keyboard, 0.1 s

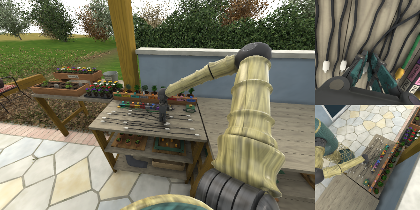R 44 597 658, 0 100 0, 14 0 99, 12. Base. Head -36 35. Camera 615, 0 57 82, 100 0 0

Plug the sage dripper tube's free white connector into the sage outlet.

> a1 r10 w1 i2 e1 j1 x12
